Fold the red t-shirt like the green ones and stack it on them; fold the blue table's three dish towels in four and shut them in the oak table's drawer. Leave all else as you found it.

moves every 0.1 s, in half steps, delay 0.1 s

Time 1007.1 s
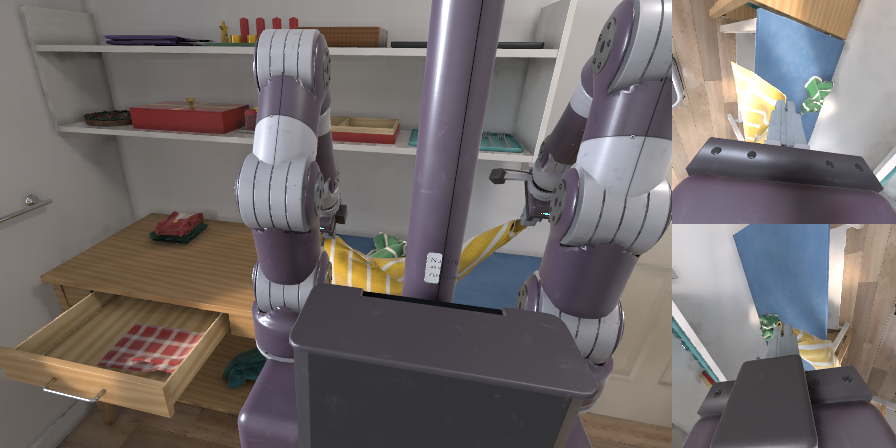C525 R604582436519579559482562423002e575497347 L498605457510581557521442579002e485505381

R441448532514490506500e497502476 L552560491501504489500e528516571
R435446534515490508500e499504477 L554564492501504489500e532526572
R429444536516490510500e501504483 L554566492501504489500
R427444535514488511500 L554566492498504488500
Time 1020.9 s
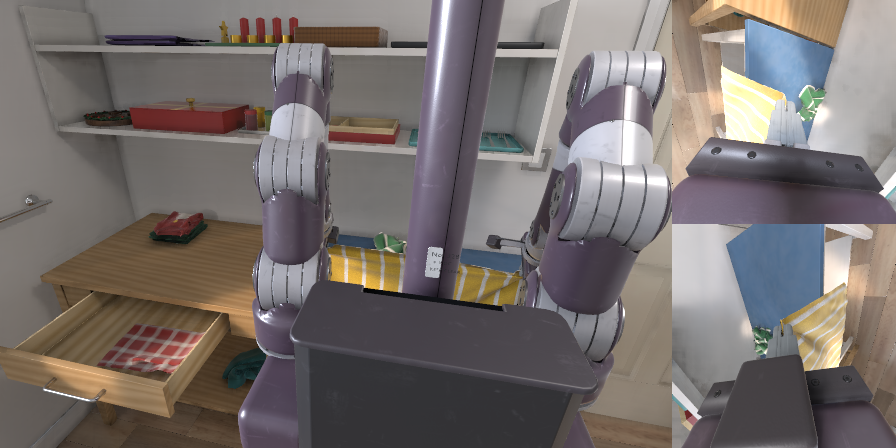C525 R611616435525575562486566426002e586509373 L491616464506575566522434572002e486508404

L498500499
hold
B500496500
B501486500
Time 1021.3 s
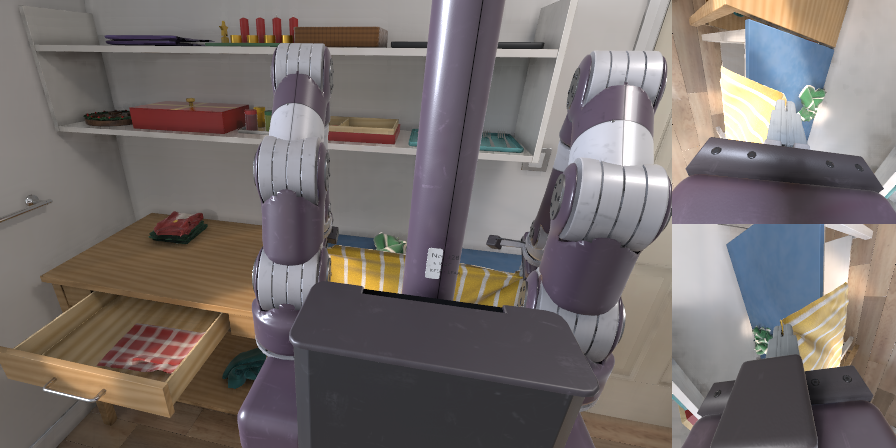C525 R611616435525575562486566426002e586509373 L491616464506575566522434572002e486508404

B502471499
B502457499
L513496496 B503448498
B503443498
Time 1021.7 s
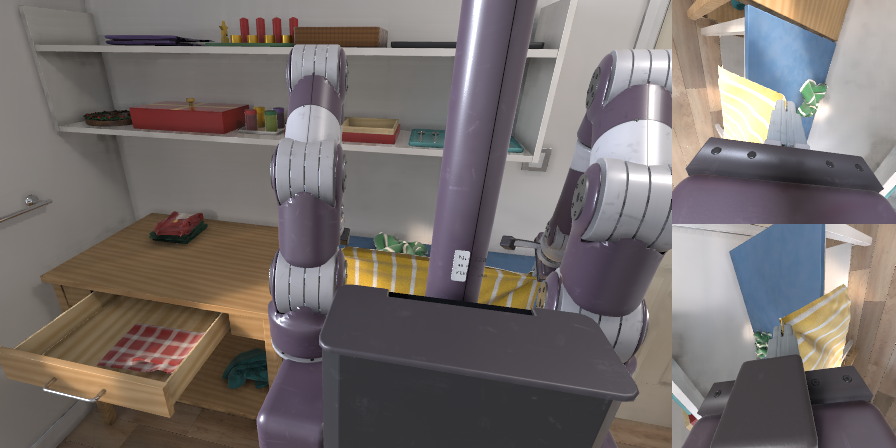C525 R621616433525574562486566426002e597509371 L501616463506575566522434572002e497508402

B503442498
B503447499
B503456499
B502468499
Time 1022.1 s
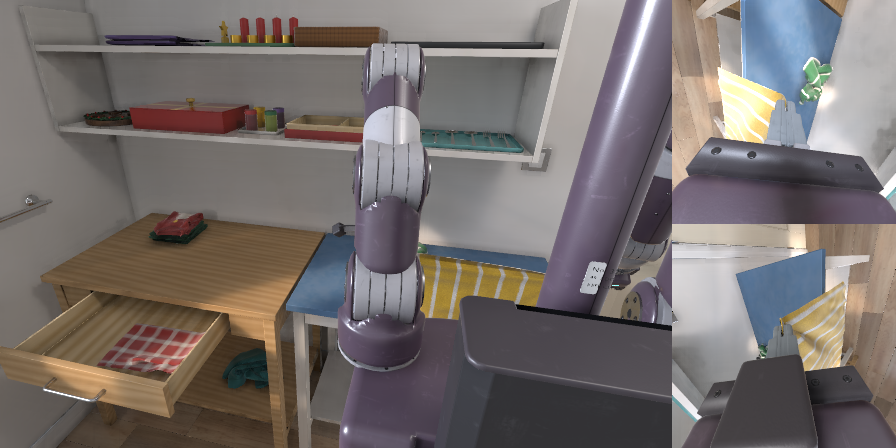C525 R647616428525575562485566426002e621509367 L528616458506575566523434572002e521508398

B501483499
B505495500
B516500500
B531501500
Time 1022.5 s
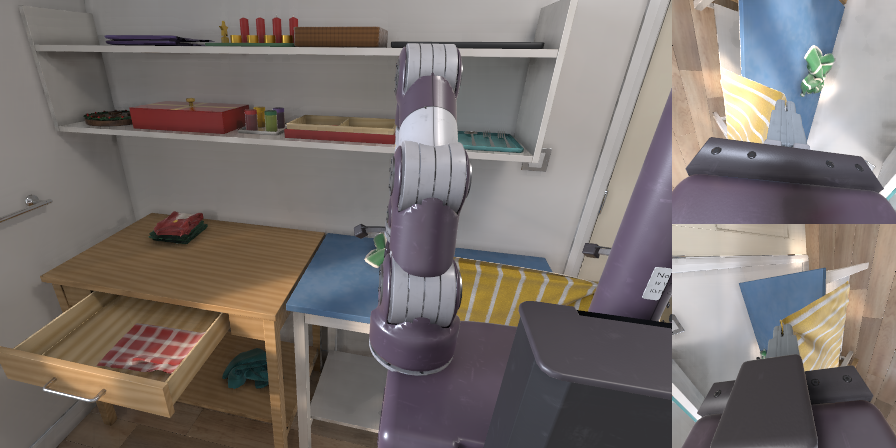C525 R657617426525575562485566426002e630509366 L537616457506575566523434572002e530508398

B544500500
B551500500
B552500499
B546500499
